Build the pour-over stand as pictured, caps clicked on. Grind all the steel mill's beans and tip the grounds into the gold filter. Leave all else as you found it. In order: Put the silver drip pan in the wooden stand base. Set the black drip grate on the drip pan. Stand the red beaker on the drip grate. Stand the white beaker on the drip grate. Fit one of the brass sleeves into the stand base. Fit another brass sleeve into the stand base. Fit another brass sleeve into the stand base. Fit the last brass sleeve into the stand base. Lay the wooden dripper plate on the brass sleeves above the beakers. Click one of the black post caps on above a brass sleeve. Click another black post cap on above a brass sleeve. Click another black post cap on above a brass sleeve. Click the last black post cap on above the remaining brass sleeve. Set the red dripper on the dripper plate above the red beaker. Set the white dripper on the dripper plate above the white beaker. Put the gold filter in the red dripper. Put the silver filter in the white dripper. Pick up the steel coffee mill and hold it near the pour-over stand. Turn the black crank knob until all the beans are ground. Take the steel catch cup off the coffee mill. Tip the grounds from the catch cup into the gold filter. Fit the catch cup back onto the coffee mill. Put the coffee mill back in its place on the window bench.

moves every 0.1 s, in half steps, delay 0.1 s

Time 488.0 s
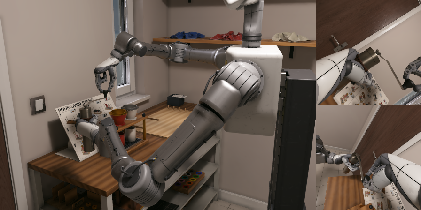C515 R445565578500600500407500464007t516536634i516569635m507548568r489547560e531532647 L424590566498484599599511504000t518459621i522455599m506466592r491471582e488601439

R549498328t502517494 Lt510454476m500490464
R499498323t502518494 Lt510453475m500490465
R457498330t502519494i502485495e391490367 Lt509457478
R414500353t502519494 Lt509455477m499490464
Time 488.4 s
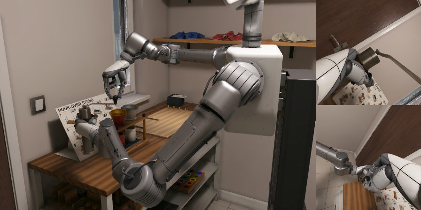C515 R454564540502600500407502463008t516534634i517567635m507548568r489547560e511531626 L424590566498482598599510504000t518458621i522455600m506466592r491471582e489602440

R381502381t502517495i502487496 Lt510454476m499490465
R355506426t502519494i502485495 Lt510453475
R337506467t502519494 Lt509457478m500490464
R334506517t502519494 Lt509455477m500490465
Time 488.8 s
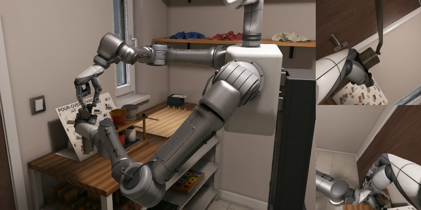C515 R427565518504600501407504463008t516534634i517568635m507548568r489547560e498529598 L424590566498482598600509503000t518459621i522455599m506466592r491471582e489602440

R345508560t502519494e482486420 Lt510454476r502484469e493494503
R370506601t502519494e490484443 Lt510453475m499490464
R396502628t502518494e494490454 Lt509457478m499490465e492492501
R432504653t502519494 Lt509455477
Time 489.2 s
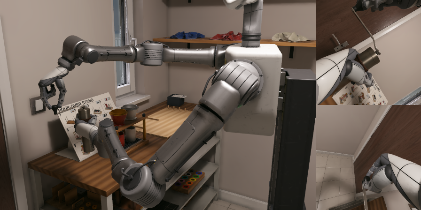C515 R396567531504600500407504463007t516535634i516568635m507548568r489547560e495526584 L424590566498482598600508503000t518459621i522455599m506466592r491471582e489602440

R470504671t502518494 Lt510454476m500490464
R515502677t502518494 Lt510453475m500490465
R557500673t502518494 Lt509457478
R600496648t502518494 Lt509455477m500490464
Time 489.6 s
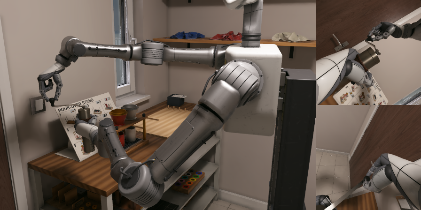C515 R392567564503600500407502463007t516535634i516568635m507548568r489547560e500529605 L424590566498483598600508503000t518459621i522455600m506466592r491471581e488601439

R632494617t502518494 Lt510454476m499490465
R634494570t502518494 Lt510453475
R618494531t502517495i503483495 Lt509457478m500490464r501484469
R578498508t501516495 Lt509455477i498497457m500490465
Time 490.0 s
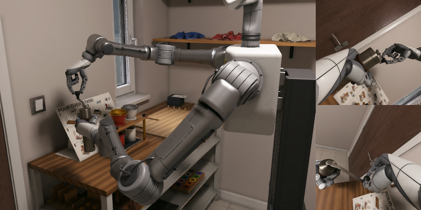C515 R413566584501600500407501463007t516536633i516569635m507548568r489547560e514533631 L424590567498484599600509503000t518459621i522455600m506466592r491471581e487600439

R535502498t501516495 Lt510454476
Rt501516495e500494500 Lt510453475m500490464
Rt501516495 Lt509457478m500490465
Rt501516495 Lt509455477
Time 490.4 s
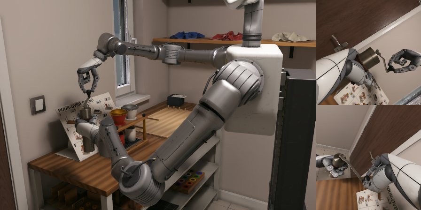C515 R422566585502600500407501463007t516536634i517570635m507548568r489547560e521532638 L424591566498484599599510504000t518459621i522455600m506466592r491471581e488601439

Rt501516494 Lt510454476m500490464
Rt501516494 Lt510453475m500490465
Rt501516494 Lt509457478
Rt501515495 Lt509455477i499498457m499490464
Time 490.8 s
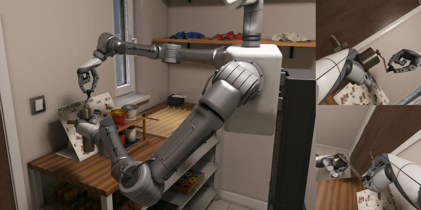C515 R422566585502600500407501463006t516536633i517570635m507548568r489547560e521532638 L424590566498484599599510504000t518459621i522455600m506466592r491471581e488601439

Rt501515495 Lt510454476m499490465
R522502500t501515495 Lt510453475
R559500498t501516495 Lt509457478m500490464
R600496483t501515495 Lt509455477m500490465
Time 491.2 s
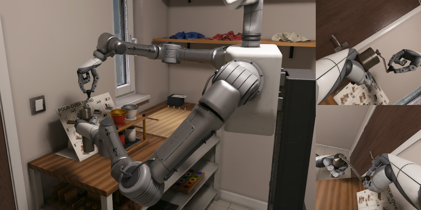C515 R424566585502600500407502463007t516536633i517570635m507548568r489547560e523533641 L424590566498484599599510504000t518459621i522455600m506466592r491471581e488601439

R636492453t501515495 Lt510454476
R643492414t501516495i503482494 Lt510453475m500490464
R622494373t501516494 Lt509457478m500490465
R580496344t501516494i502482494 Lt509455477
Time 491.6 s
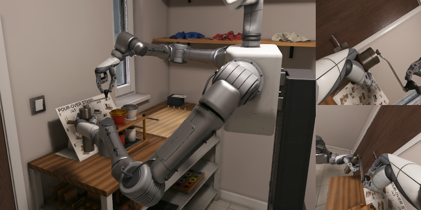C515 R450564573501600500407500464007t516536634i517569635m507548568r489547560e530533646 L424590566498483599599511504000t518459621i522455599m506466592r491471581e489602440

R535498325t501517494e408494413 Lt510454476m500490464
R489498323t501518494i502484495e395490384 Lt510453475m500490465
R446500334t502519494 Lt509457478
R409500358t501518494 Lt509455477m499490464r502484469
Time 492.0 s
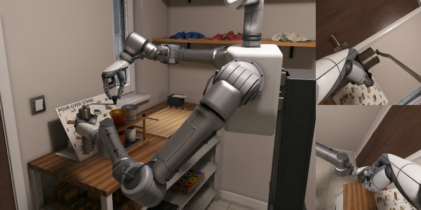C515 R453564539503600500407502463008t516534634i517567635m507548568r489547560e509531624 L423590566498482598599510504000t518459621i522455599m506466592r491471581e489602440

R375502391t501517495i502488496 Lt510454476m499490465
R351504433t502519494i502486496 Lt510453475
R337506479t502519494 Lt509457478m500490464
R337508526t502519494i502485495e475494410 Lt509455477m500490465
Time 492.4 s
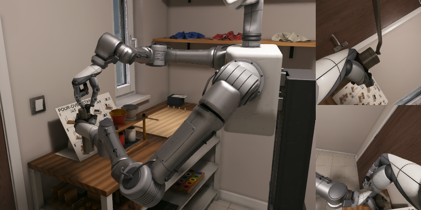C515 R425565518504600501407504463007t516534634i517568635m507548568r489547560e497530597 L424590566498482598600509503000t518459621i522455599m506466592r491471581e489602440

R354508568t501518494e484494428 Lt510454476
R374506602t502519494e490492439 Lt510453475m499490464
R403506635t502519494 Lt509457478m499490465
R435504661t502519494 Lt509455477
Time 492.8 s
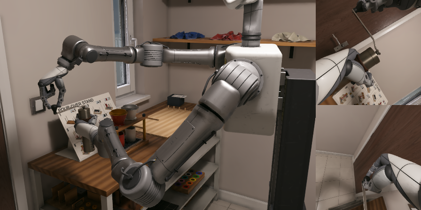C515 R398567528504600500407504463007t516534634i517568635m507548568r489547560e495527585 L424590566498482598600508503000t518459621i522455600m506466592r491471581e489602440

R479502677t502518494 Lt510454476m500490464
R522502676t502518494 Lt510453475m500490465
R566500664t502518494e550522665 Lt509457478r501484469
R602496644t501518494e572518679 Lt509455477m500490464
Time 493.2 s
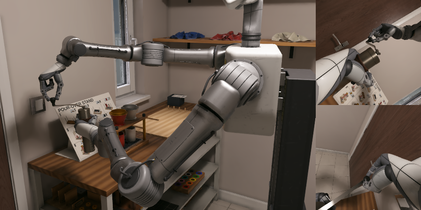C515 R392568566503600500407502463007t516535634i516568635m507548568r489547560e501530606 L424591566498483598600508503000t518459621i522455600m506466592r491471581e488600439

R639494612t502518494 Lt510454476m499490465
R662492573t501518494 Lt510453475
R674492527t501517495i503483495 Lt509457478m500490464
R676492482t501516495 Lt509455477m500490465
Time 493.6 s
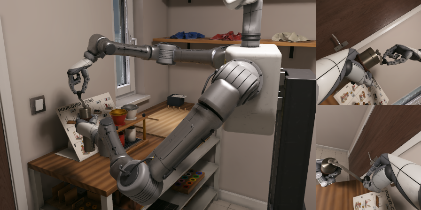C515 R420566586500600500407500463006t516536633i516570635m507548568r489547560e523533640 L424590567499484599600509503000t518459621i522455600m506466592r491471581e488600439

R662492433t501515495e560498553 Lt510454476
R642494395t501515495i503481494e521494518 Lt510453475
R608496359t501516495e472496477 Lt509457478m500490464
R570496336t501516495 Lt509455477m500490465
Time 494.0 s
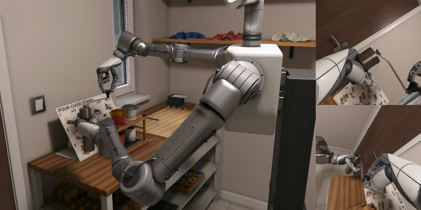C515 R451564571500600500407500464006t516536634i517569635m507548568r489547560e529533646 L424590566498483599599511504000t518459621i522455599m506466592r491471581e489602440

R523496325t501517494i502483494 Lt510454476
R478498326t501518494 Lt510453475m499490464
R433500340t502518494i502485495 Lt509457478m499490465
R398502366t502519494 Lt509455477
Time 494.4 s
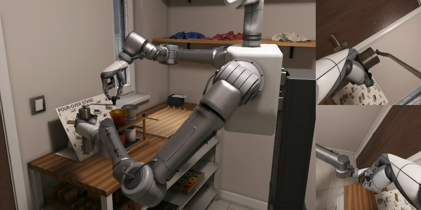C515 R452564536503600500407503463008t516534634i517567635m507548568r489547560e508532621 L424590566498482598599510504000t518459621i522455599m506466592r491471581e489602440

R367504403t501517494i501488496e437490371 Lt510454476m500490464
R345506444t502520493i502486495 Lt510453475m500490465
R336506495t502519493 Lt509457478
R339506539t501519494 Lt509455477m499490464
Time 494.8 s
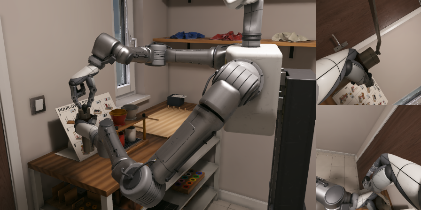C515 R427565518504600501407504463007t516534634i517568635m507548568r489547560e499529601 L424590566498482598600509503000t518459621i522455599m506466592r491471581e489602440

R356506582t502518494 Lt510454476m499490465
R379506613t502518494 Lt510453475
R416506642t502518494 Lt509457478m500490464
R448504666t502518494 Lt509455477m500490465
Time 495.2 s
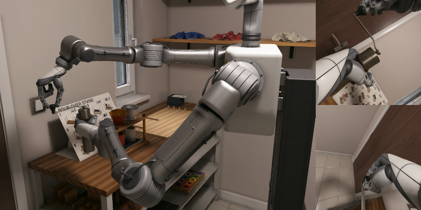C515 R394567534504600500407504463007t516535634i517568635m507548568r489547560e495528583 L423590566498482598600508503000t518459621i522455599m506466592r491471581e489602440

R493502677t502518494e514502580 Lt510454476
R535500679t502518494 Lt510453475e495496503
R579498660t502518494 Lt509457478
R614498638t502518494 Lt509455477m499490464
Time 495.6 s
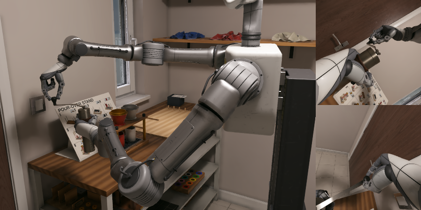C515 R392567564503600500407502463007t516535634i518568635m507548568r489547560e498528600 L424590566498483598600508503000t518459621i522455600m506466592r491471581e488601440

R643494596t502518494e601522666 Lt510454476m499490465
R666492560t502517494i502484495e610512647 Lt510453475e505508507
R678492513t502516495i502483495 Lt509457478m500490464
R676492468t502516495 Lt509455477i498497457m500490465
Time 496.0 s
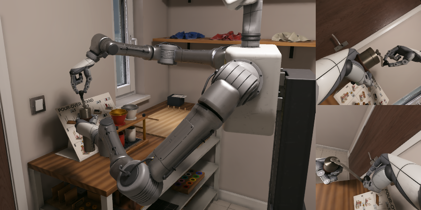C515 R418566585500600500407500463006t516536633i517569635m507548568r489547560e519533636 L424590567498484599600509503000t518459621i522455600m506466592r491471581e487600439

R656494422t502515495i502482494 Lt510454476m500490464
R632494385t502516495 Lt510453475m500490465
R593496352t502516495 Lt509457478m500490464
R556496331t502516495e420496427 Lt509455477m500490465
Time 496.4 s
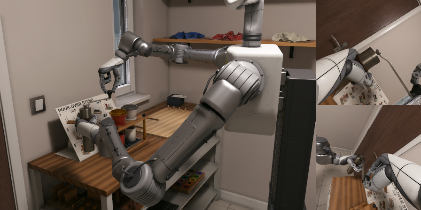C515 R452564569500600500407500464006t516536634i517569635m507548568r489547560e528534645 L424590566498483599599511504000t518459621i522455599m506466592r491471581e489602440

R509498323t502517494i502484495e395492392 Lt510454476
R467498328t502518494e391490369 Lt510453475
R421500348t502518494 Lt509457478i499498457m499490464
R386502374t502519494i502486496 Lt509455477m499490465
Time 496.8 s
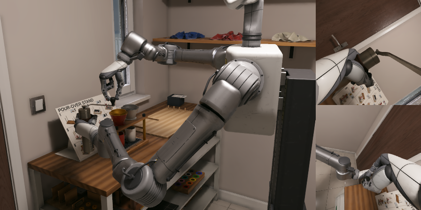C515 R451564534503600500407503463007t516534634i517567635m507548568r489547560e507531619 L424590566498482598599510503000t518459621i522455599m506466592r491471581e489602440

R358504418t502517495i502488497 Lt510454476m499490464
R339506459t502519494i502485496 Lt510453475m500490465
R334508509t502518494i502484495 Lt509457478m500490464
R338508553t502518494 Lt509455477m500490465
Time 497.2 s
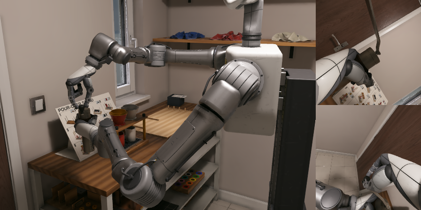C515 R424565518504600501407504463007t516535634i517568635m507548568r489547560e498530599 L424590566498482598600509503000t518459621i522455599m506466592r491471581e489602440

R366508594t502518494 Lt510454476m499490464
R391506623t502518494 Lt510453475m499490465
R427504650t502518494 Lt509457478m499490464
R462504668t502518494e507494532 Lt509455477m500490465
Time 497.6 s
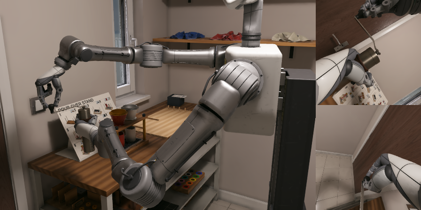C515 R392567537504600500407504463007t516535634i516568635m507548568r489547560e495528583 L424590566498482598600508504000t518459621i522455600m506466592r491471581e489602440

R505502678t502518494 Lt510454476m500490464
R548500675t502518494 Lt510453475m500490465
R592498656t502518494 Lt509457478m499490464
R626496626t502518494e590522680 Lt509455477
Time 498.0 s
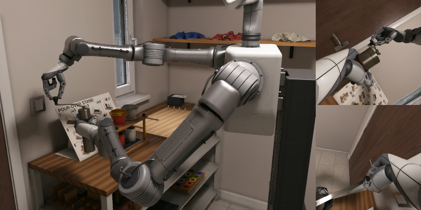C515 R395567570502600500407502463007t516535634i516568635m507548568r489547560e503531613 L424591566498483599600507503000t518459621i522455600m506466592r491471581e488600439

R636494583t502517494 Lt510454476m499490465
R623494540t502517494i503483494 Lt510453475m500490465
R587498511t502516494 Lt509457478
R543502499t501516495 Lt509455477
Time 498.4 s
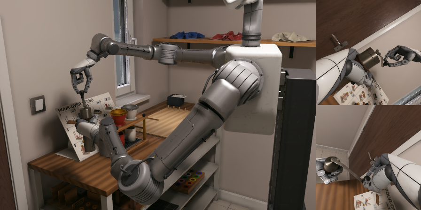C515 R419566585500600500407500463006t516536633i516569635m507548568r489547560e520533637 L425590567498484599599509503000t518459621i522455600m506466592r491471581e488601439

R514504498t501516495 Lt510454476
Rt501516495 Lt510453475m500490464
Rt501516495 Lt509457478m500490465
Rt501516495 Lt509455477
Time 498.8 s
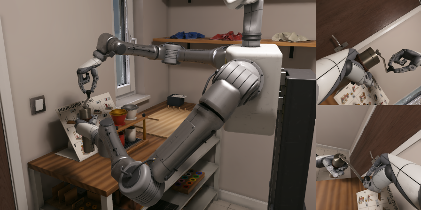C515 R421566585502600500407502463006t516536634i517569635m507548568r489547560e520533638 L424591566498484599599510504000t518459621i522455600m506466592r491471581e488601439

Rt501516495 Lt510454476
Rt501516495 Lt510453475
Rt501516495 Lt509457478
Rt501516495 Lt509455477
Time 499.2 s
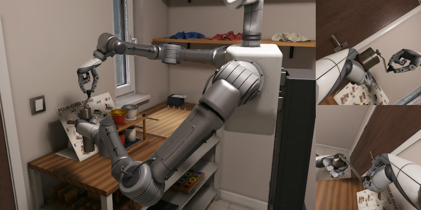C515 R422566585502600500407502463006t516536634i517569635m507548568r489547560e520533638 L424590566498484599599510504000t518459621i522455600m506466592r491471581e488601439

R520502502t501516495 Lt510454476
R555498502t501516495 Lt510453475
R595496488t501516495 Lt509457478
R633492459t501516495 Lt509455477
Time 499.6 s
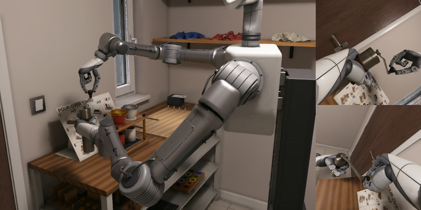C515 R426566585502600500407502463006t516536634i517569635m507548568r489547560e523533640 L424591566498484599599510504000t518459621i522455600m506466592r491471581e488601439

R646492420t501516494e541500534 Lt510454476
R625494378t501516494e498496498 Lt510453475e497500508
R586496347t501516494 Lt509457478m499490464
R539498326t501517495 Lt509455477m499490465
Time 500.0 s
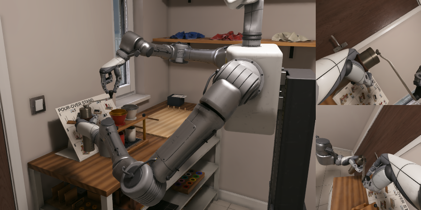C515 R451564571501600500407500464007t516535634i517568635m507548568r489547560e530533647 L425590566498483599599511504000t518459621i522455599m506466592r491471581e489602440

R495498322t501518494i502485495 Lt510454476
R450500333t501519494 Lt510453475
R412500354t502519494 Lt509457478m500490464
R377502389t502519494i502487496 Lt509455477m500490465
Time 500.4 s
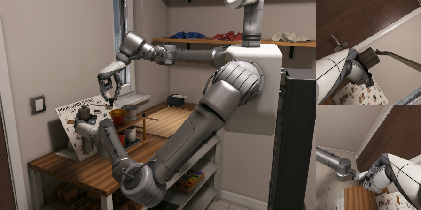C515 R449564532503600500407503463008t516534634i517566635m507548568r489547560e505532617 L423590566499482598600509503000t518459621i522455599m506466592r491471581e489602440

R354504428t501519494e447492377 Lt510454476m500490464
R338508475t501519494e462488394 Lt510453475m500490465
R338508520t502519494 Lt509457478
R350508565t501519494i502485495 Lt509455477
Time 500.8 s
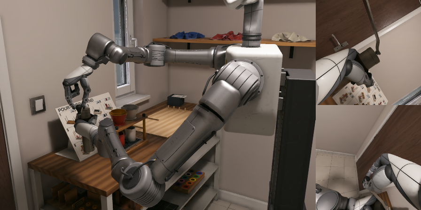C515 R417565518505600500407504463007t516535634i517567635m507548568r489547560e496528592 L424590566499482598600509503000t518459621i522455599m506466592r491471581e489602440

R371508597t501518494 Lt510454476m499490465
R399506633t502518494 Lt510453475m499490464
R431504658t501518494 Lt509457478m499490465
R475504674t501518494 Lt509455477m499490464
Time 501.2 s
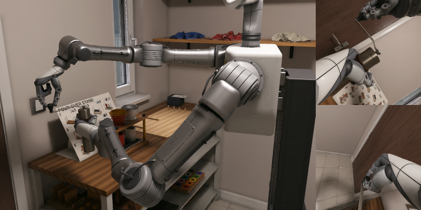C515 R392567539504600500407504463007t516535634i516568635m507548568r489547560e495527584 L424590566498482598600508504000t518459621i522455599m506466592r491471581e489602440

R517502678t501518494e526514616 Lt510454476m500490465
R562500667t501518494e550518667 Lt510453475
R598496647t501518494 Lt509457478
R634494613t501518494 Lt509455477
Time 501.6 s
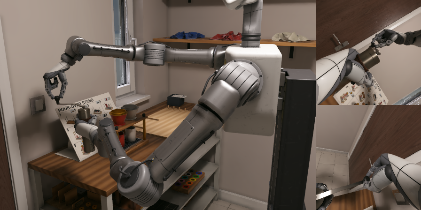C515 R396567573502600500407502463007t516535634i516568635m507548568r489547560e505530616 L424591567498483599600508503000t518459621i522455600m506466592r491472581e487600439

R659492579t501518494 Lt510454476
R673490531t501517495i503483495 Lt510453475i498497457
R677492489t501516495e600504599 Lt509457478
R665492440t501515495 Lt509455477
